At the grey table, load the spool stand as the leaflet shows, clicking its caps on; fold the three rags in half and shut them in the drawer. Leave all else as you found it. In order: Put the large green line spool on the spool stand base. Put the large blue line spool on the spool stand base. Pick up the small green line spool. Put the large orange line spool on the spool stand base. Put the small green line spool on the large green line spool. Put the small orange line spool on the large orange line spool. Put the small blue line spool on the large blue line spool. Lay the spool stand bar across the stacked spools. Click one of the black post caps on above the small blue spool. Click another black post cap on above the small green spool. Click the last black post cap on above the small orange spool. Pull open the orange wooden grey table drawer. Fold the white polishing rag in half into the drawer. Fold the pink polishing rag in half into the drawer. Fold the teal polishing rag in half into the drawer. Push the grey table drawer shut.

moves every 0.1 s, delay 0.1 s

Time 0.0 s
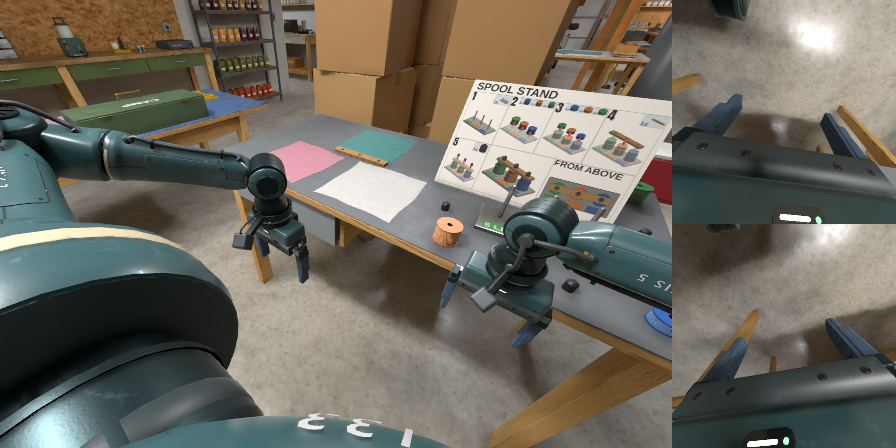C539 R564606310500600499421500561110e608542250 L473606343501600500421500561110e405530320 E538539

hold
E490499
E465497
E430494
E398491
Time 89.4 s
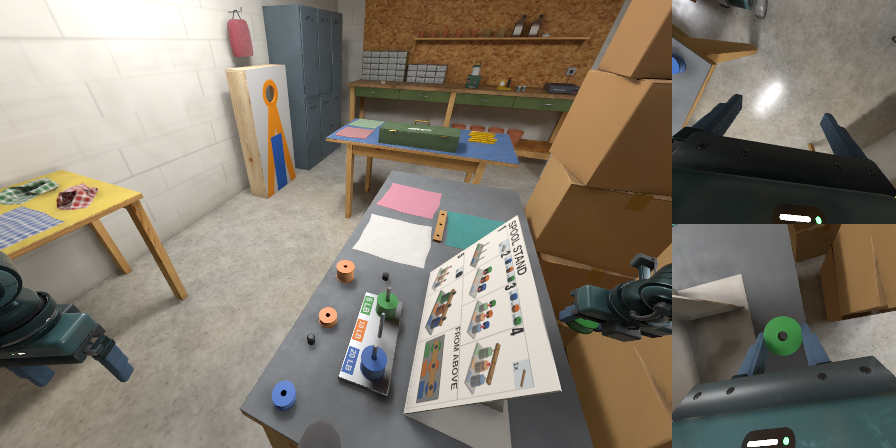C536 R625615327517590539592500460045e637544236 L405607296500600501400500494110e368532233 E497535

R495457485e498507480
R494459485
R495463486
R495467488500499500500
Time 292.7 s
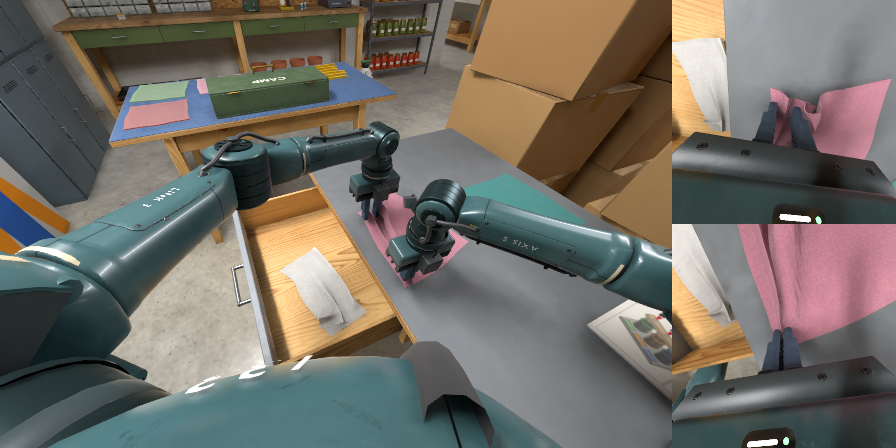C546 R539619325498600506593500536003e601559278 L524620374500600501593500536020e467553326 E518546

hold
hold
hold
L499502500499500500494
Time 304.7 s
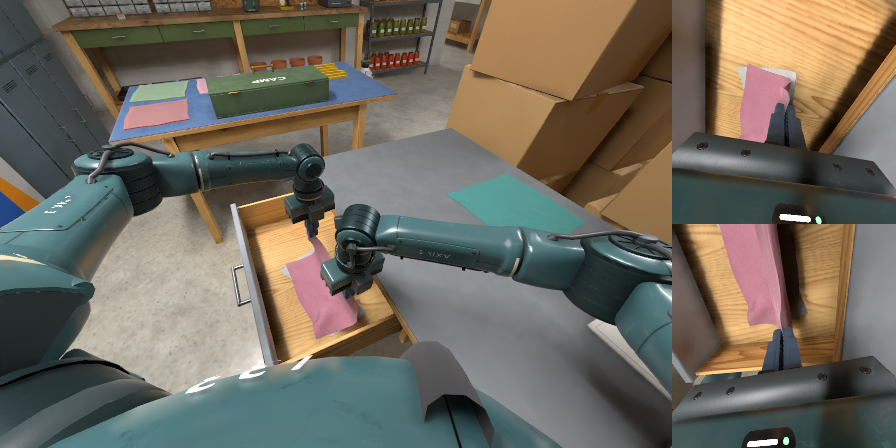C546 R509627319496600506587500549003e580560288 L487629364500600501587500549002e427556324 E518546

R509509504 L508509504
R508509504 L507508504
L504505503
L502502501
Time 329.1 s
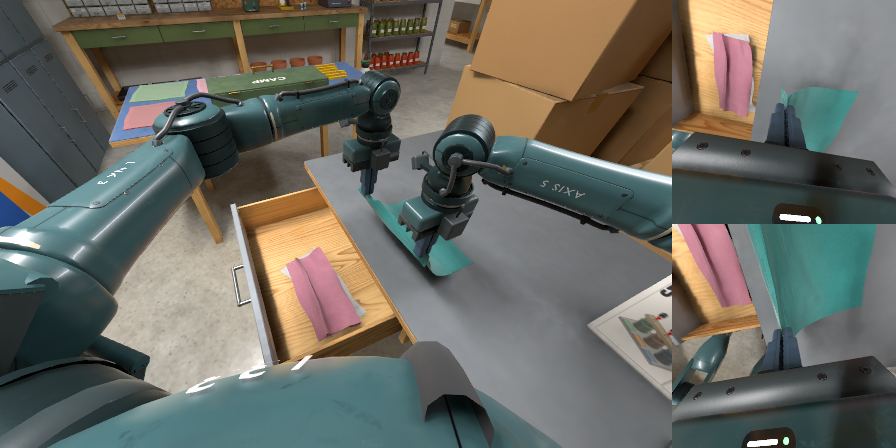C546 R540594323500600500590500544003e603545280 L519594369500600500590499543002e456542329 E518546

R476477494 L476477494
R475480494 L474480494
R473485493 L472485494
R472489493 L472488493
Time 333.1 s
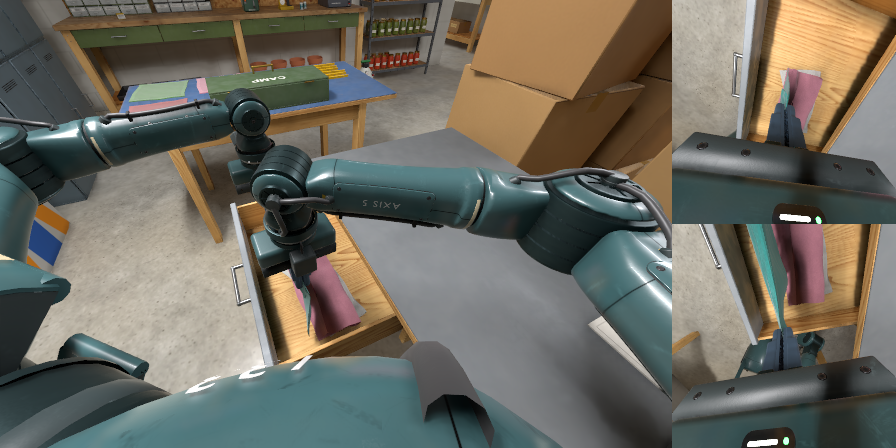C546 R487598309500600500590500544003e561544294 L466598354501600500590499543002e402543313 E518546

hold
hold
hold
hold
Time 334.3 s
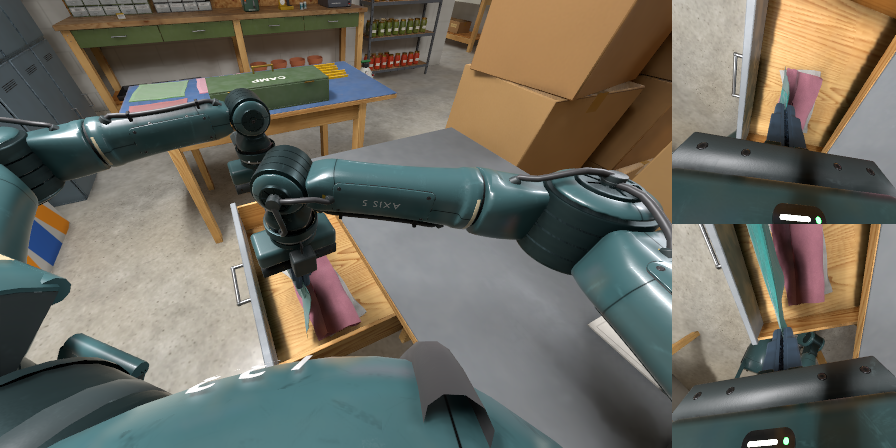C546 R487598309500600500590500544003e561544294 L466598354501600500590499543002e402543313 E518546

hold
hold
hold
hold
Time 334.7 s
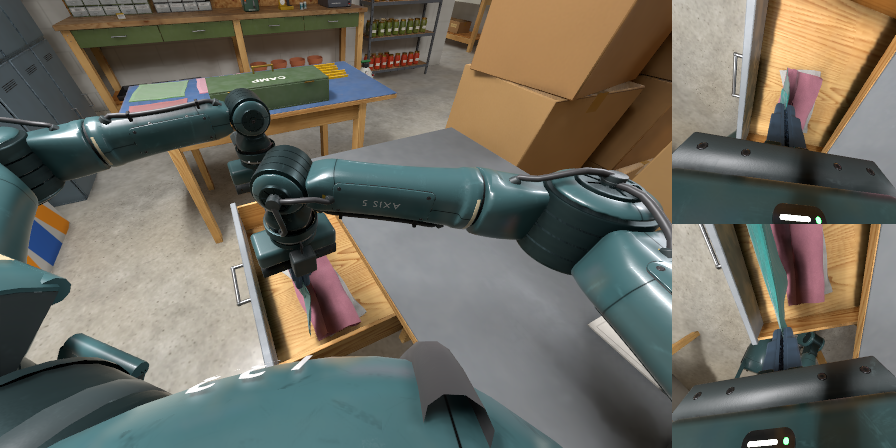C546 R487598309500600500590500544003e561544294 L466598354501600500590499543002e402543313 E518546

hold
hold
hold
hold
hold
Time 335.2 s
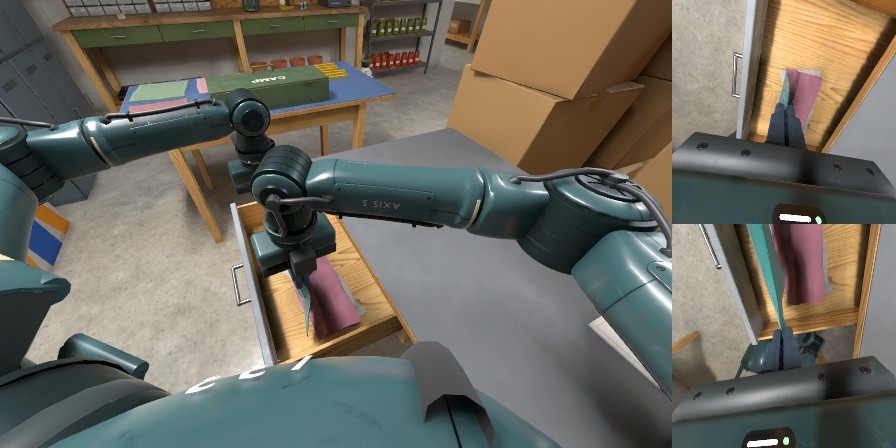C546 R487598309500600500590500544003e561544294 L466598354501600500590499543002e402543313 E518546

hold
hold
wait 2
R500505500 L500505500
R500510500 L500510500
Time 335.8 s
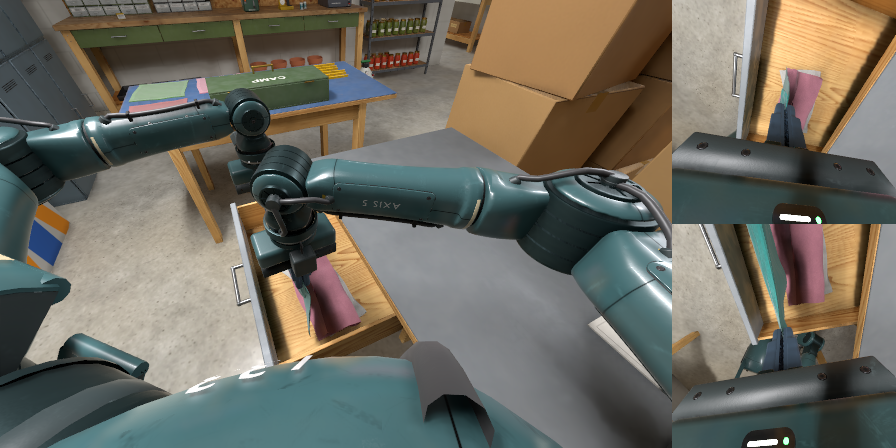C546 R487598309500600500590500544003e561544294 L466598354501600500590499543002e402543313 E518546

R500513500 L501513501
R501513500 L502513501e502502501
R504513501 L503513502e505502503
R507513503 L506513503e506502504
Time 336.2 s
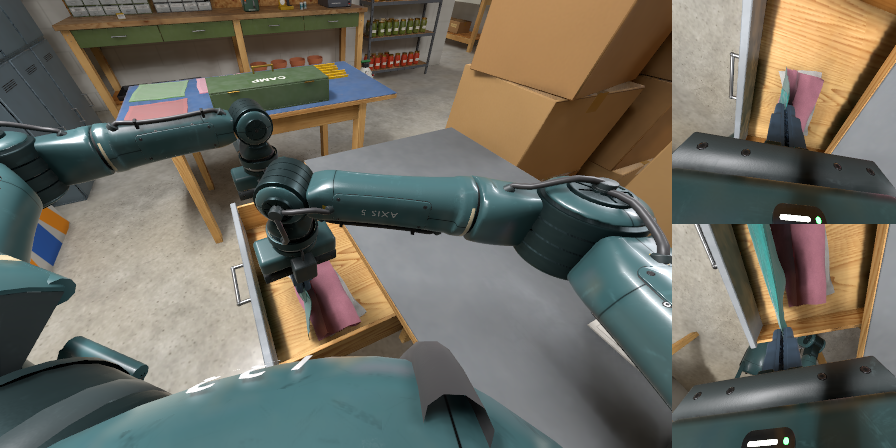C546 R487603308500600500590500544003e561546294 L466603354500600500590500543002e403545314 E518546

R509514504 L509513504
R510513504 L510512505
R511512505 L511512505
R512512505 L512512505
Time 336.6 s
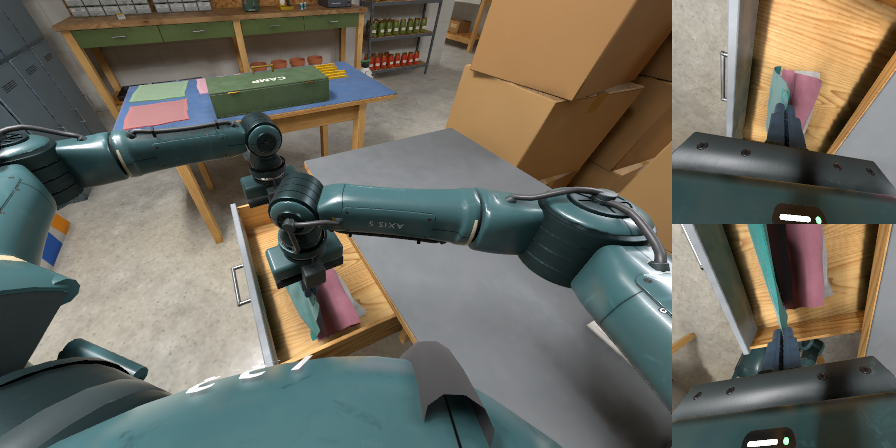C546 R490609310500600500590500544003e563549293 L469609356500600500590500543002e406546316 E518546

R513512505 L512512506
R513511505 L513511506
R513511506 L513512506
R513512506 L513512506
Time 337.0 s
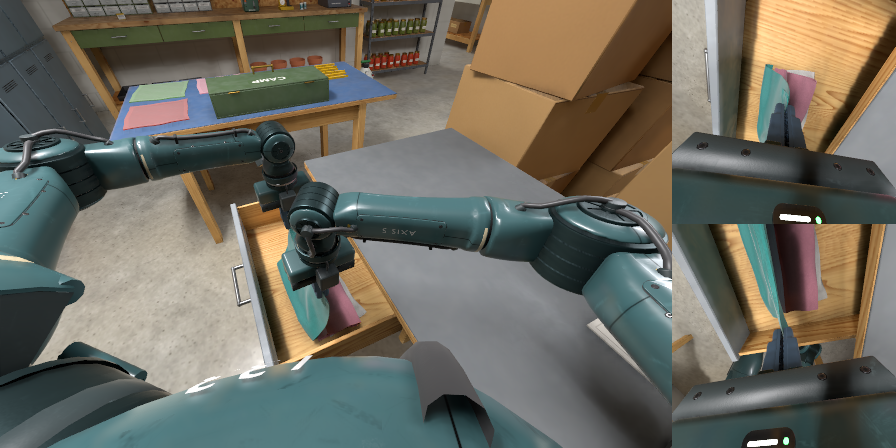C546 R495614312500600500590500544003e568551292 L474614358501600500590499543002e411549318 E518546

R513512505 L512512506
R513512505 L513512505
R512512505 L512512505
R513512505 L512512506
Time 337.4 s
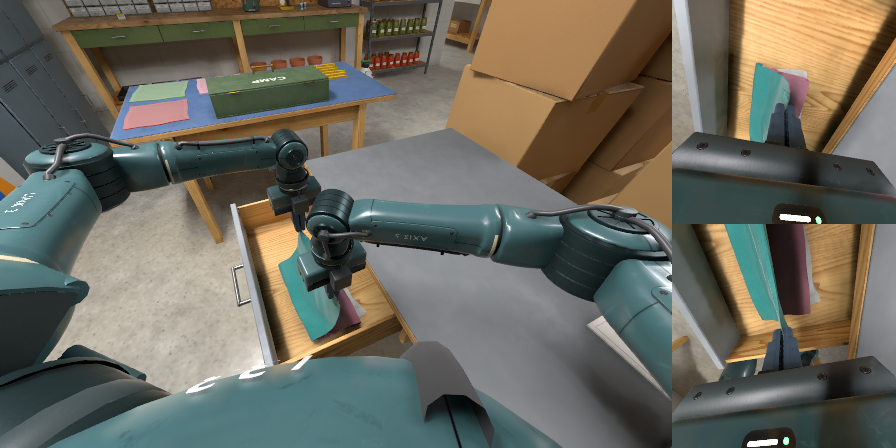C546 R500619315500600500590500544003e572554291 L480619361500600500590499543002e416552321 E518546

R512512505 L511512506
R512511505 L511511505
R511511505 L511511505
R510511504 L510510505
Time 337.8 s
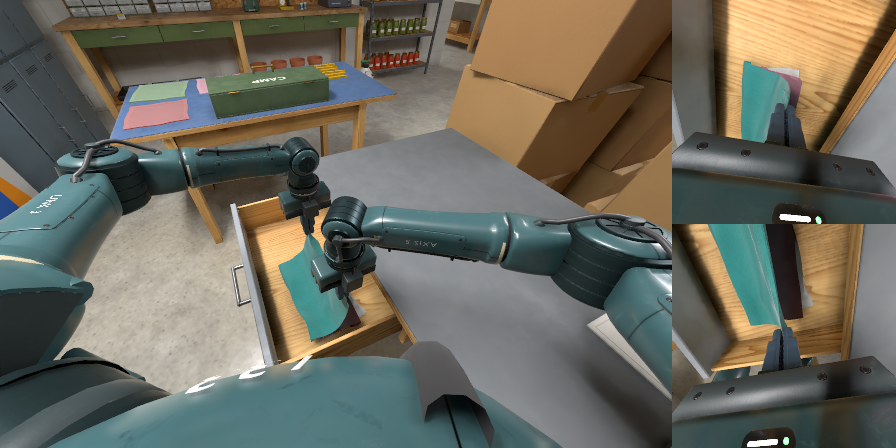C546 R505624317500600500590500544003e575556290 L484624363500600500590500543002e422554323 E518546

R509511504 L509510504
R509510504 L509510504
R509509504 L508510504
R508508503 L508508504
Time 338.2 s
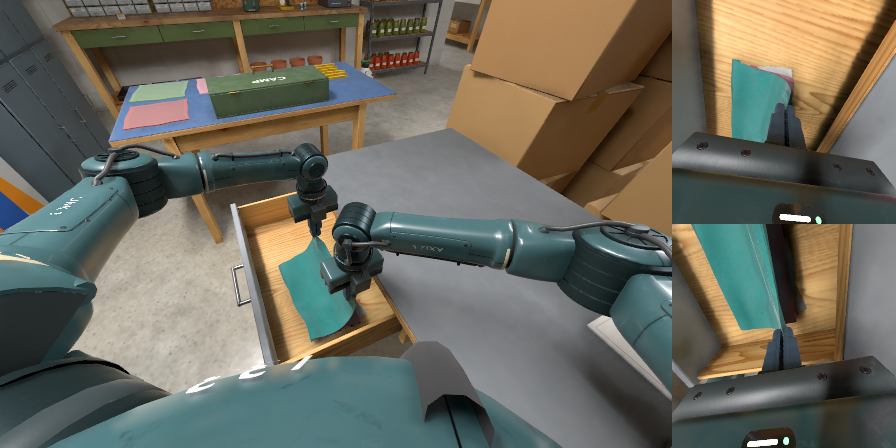C546 R510628319500600500590500544003e578558289 L489629365500600500590500543002e428557324 E518546

R505505502
hold
L500500500
hold
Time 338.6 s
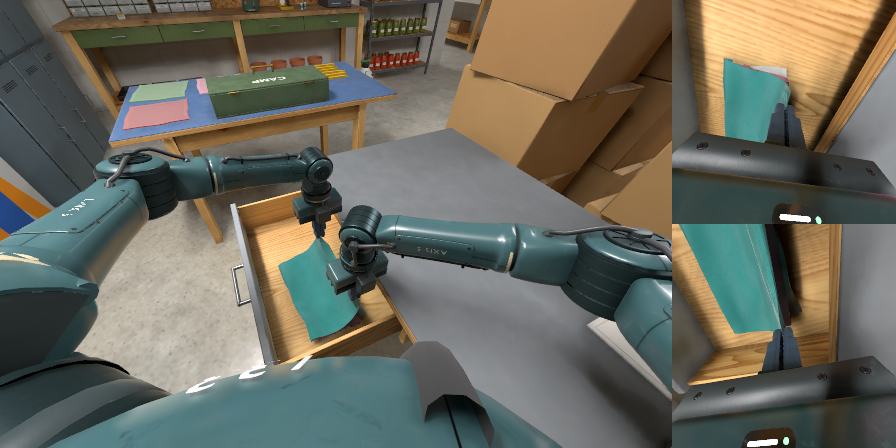C546 R512630320500600500590500544003e578558289 L490630365500600501590499543002e429558324 E518546

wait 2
R495495498 L495495499
R491490496 L491490497
R488486495 L488487496
R488486495 L488486495
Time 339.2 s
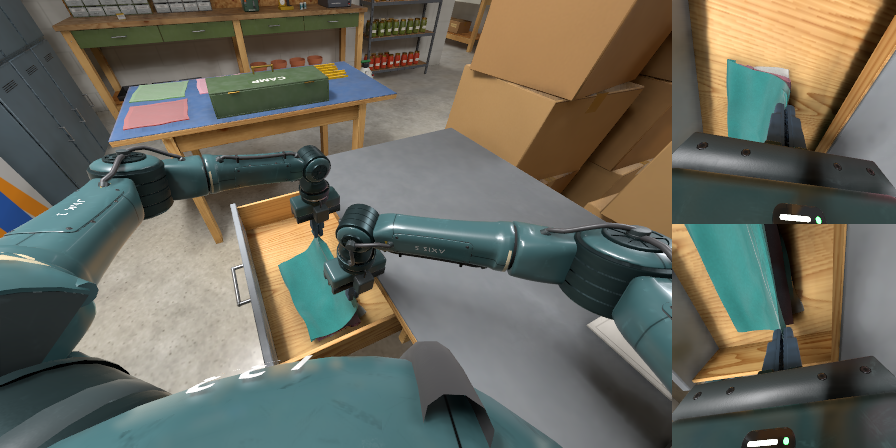C546 R510628319500600500590500544003e577558289 L489628365501600501590499543002e427557324 E518546

R487485494 L488484495
R486484494 L487483494e485488497
R486482493 L485483494
R486482493 L485483494
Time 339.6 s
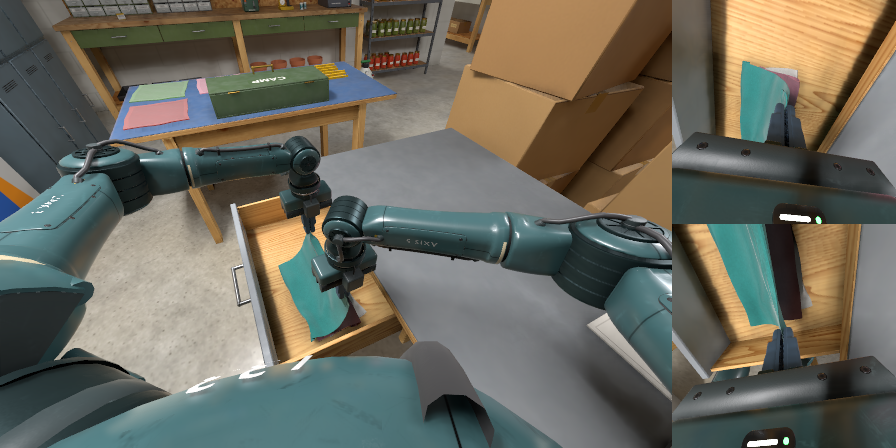C546 R504622317500600500590500544003e574555291 L484622363501600501590499543002e421553322 E518546

R486481494 L486481494
R486480494 L486480494
R486480493 L486480493
R486480493 L485480493
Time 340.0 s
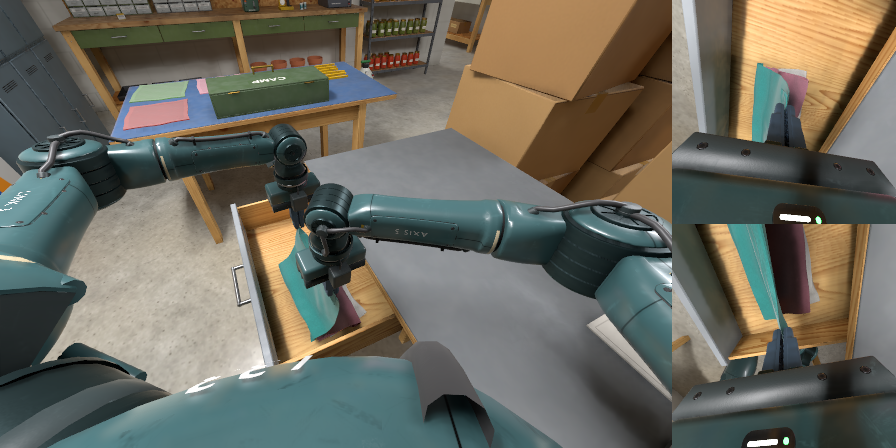C546 R498613314500600500590500544003e569551292 L477614360501600501590499543002e412549319 E518546

R485481493 L485481494
R485482493 L486482494
R485484493 L485484493
R485485493 L485485493
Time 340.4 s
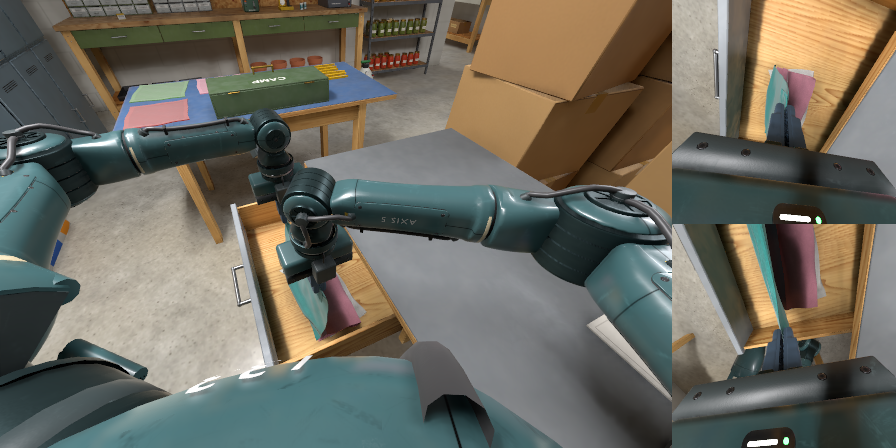C546 R493606311500600500590500544003e566548293 L472607357501600501590499543002e408546317 E518546

R484487493 L484487494
R485488493 L485489494
R486490494 L486490494
R487491494 L487491494
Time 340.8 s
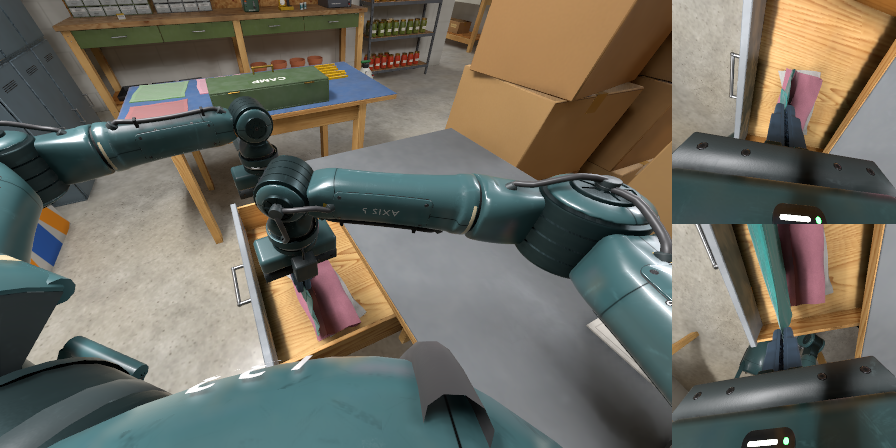C546 R486601308500600500590500544003e560545294 L466601354501600501590499543002e402544313 E518546

R492495496 L492495497
hold
hold
hold
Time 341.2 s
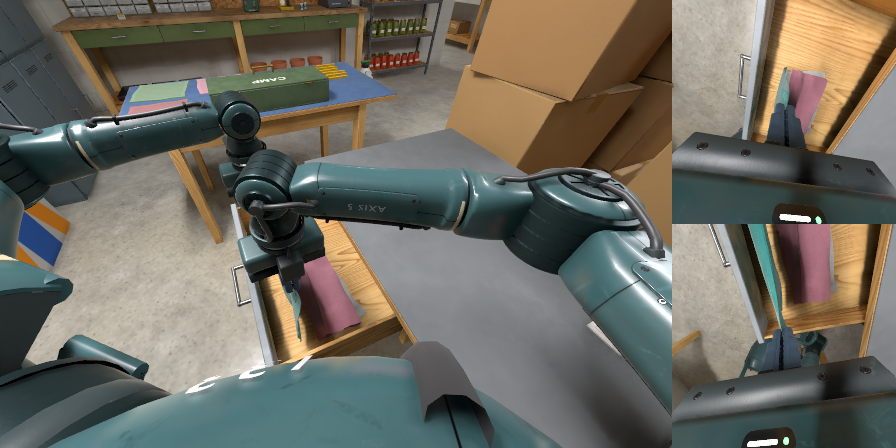C546 R483598307500600500590500544003e557544294 L462599353501600500590499543002e399543311 E518546

L500500500
hold
hold
hold
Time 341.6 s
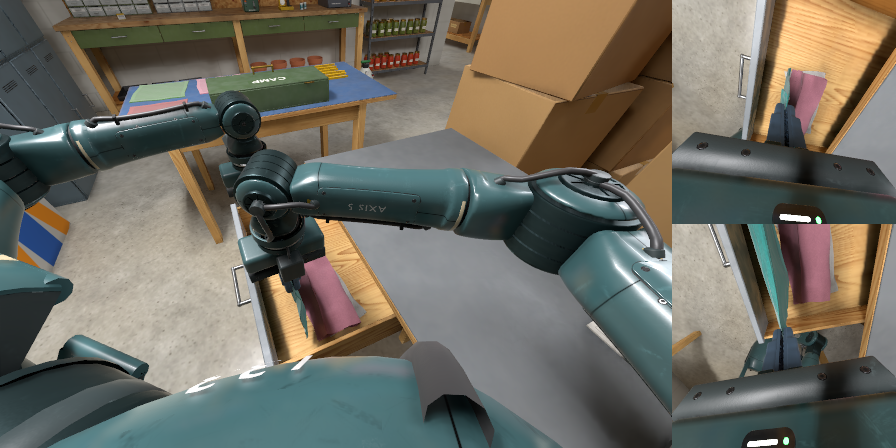C546 R483598307500600500590500544003e557544294 L462599353501600500590499543002e399543311 E518546

hold
hold
hold
hold
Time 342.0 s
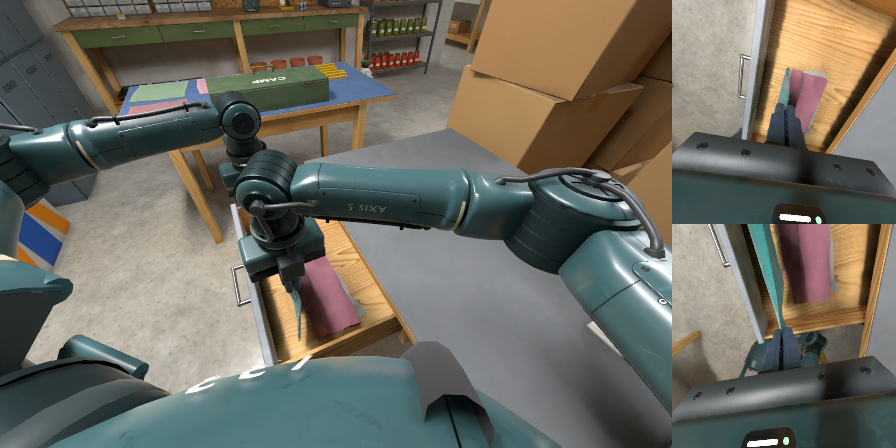C546 R483598307500600500590500544003e557544294 L462599353501600500590499543002e399543311 E518546

hold
hold
hold
hold
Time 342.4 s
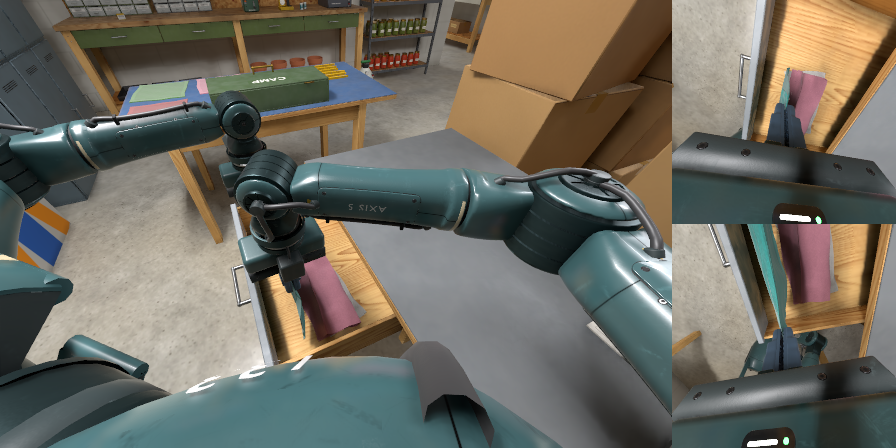C546 R483598307500600500590500544003e557544294 L462599353501600500590499543002e399543311 E518546

hold
hold
hold
hold
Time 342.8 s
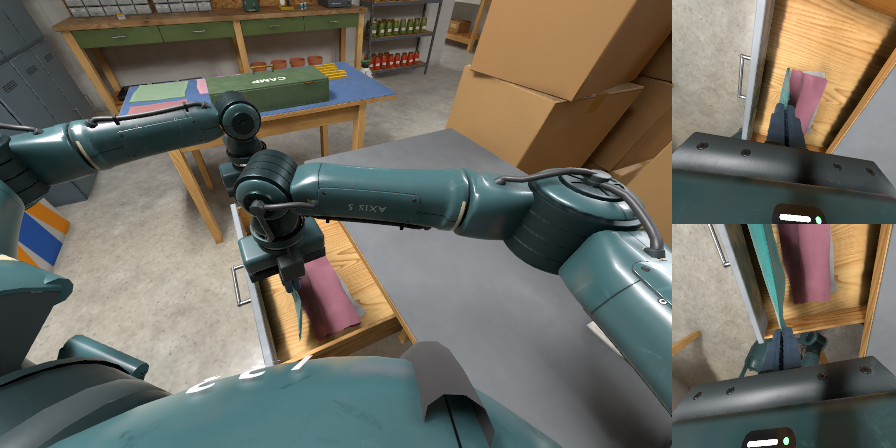C546 R483598307500600500590500544003e557544294 L462599353501600500590499543002e399543311 E518546

hold
hold
hold
hold
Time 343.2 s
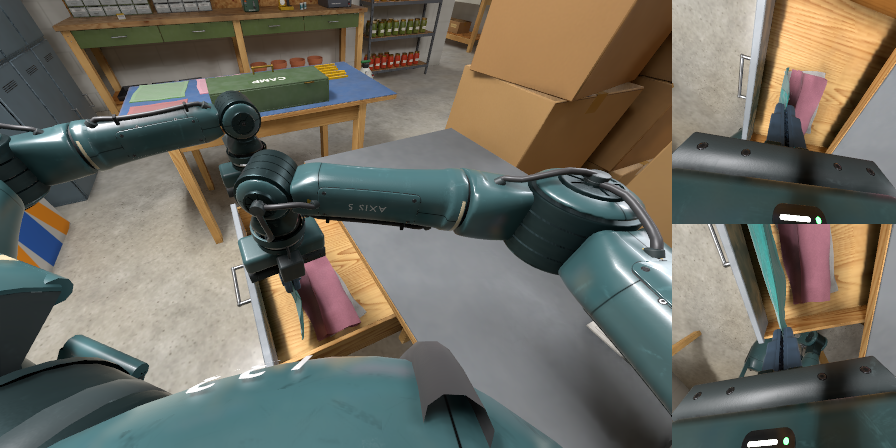C546 R483598307500600500590500544003e557544294 L462599353501600500590499543002e399543311 E518546

hold
hold
hold
hold
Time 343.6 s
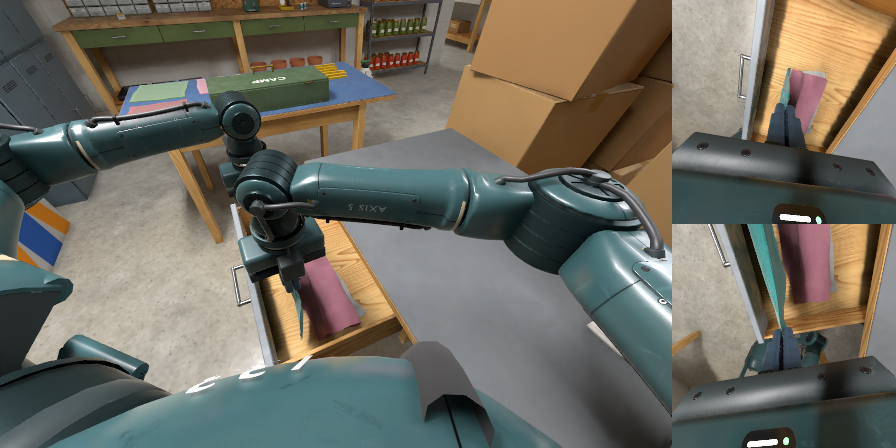C546 R483598307500600500590500544003e557544294 L462599353501600500590499543002e399543311 E518546

hold
hold
hold
hold
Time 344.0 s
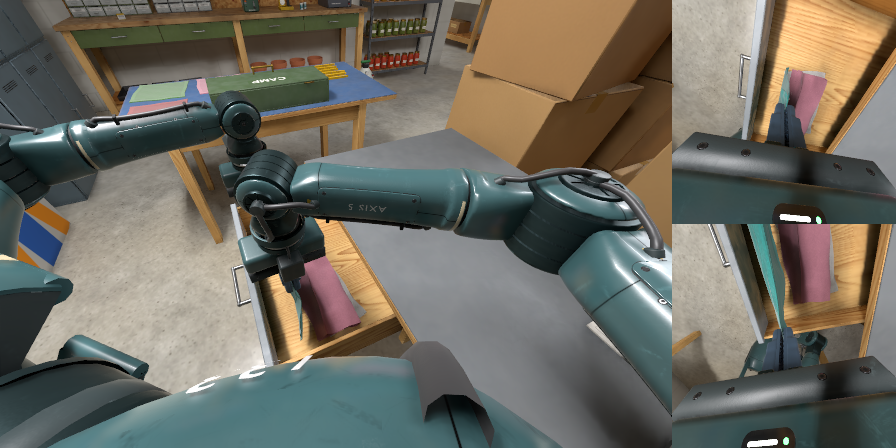C546 R483598307500600500590500544003e557544294 L462599353501600500590499543002e399543311 E518546

hold
hold
hold
hold
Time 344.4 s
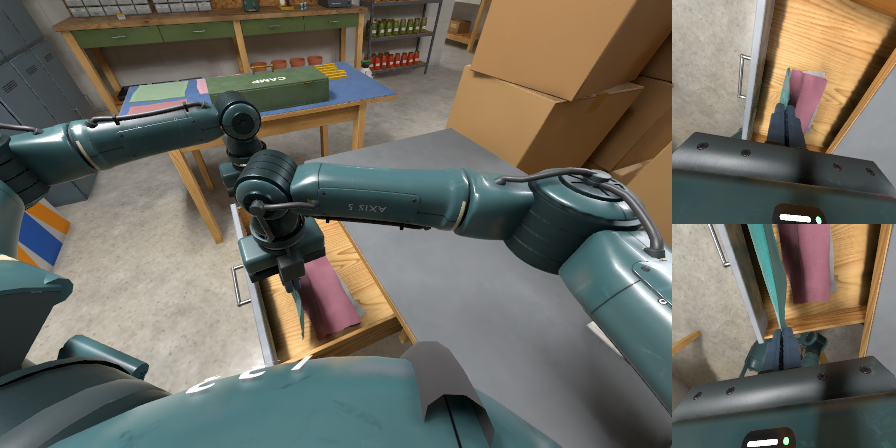C546 R483598307500600500590500544003e557544294 L462599353501600500590499543002e399543311 E518546

hold
hold
R501505500 L500505500
R502510500 L501510500
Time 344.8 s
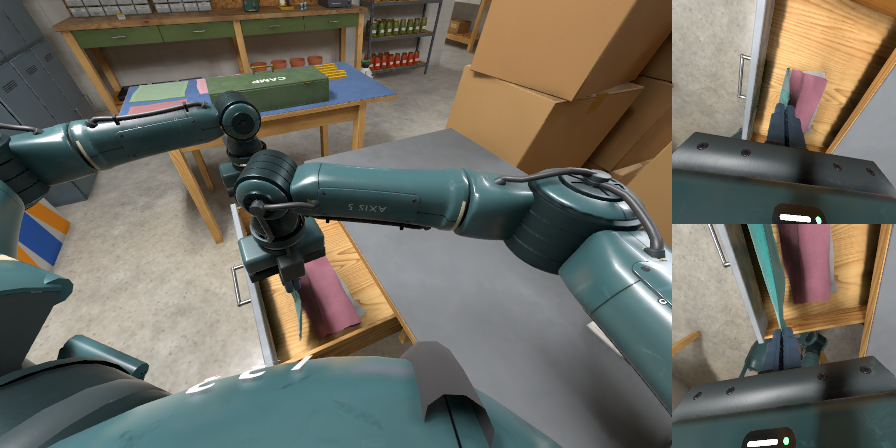C546 R483598307500600500590500544003e557544294 L462599353501600500590499543002e399543311 E518546

R503513501 L502513501
R504513501 L503513502
R507511503 L507511503
R511509505 L511509505
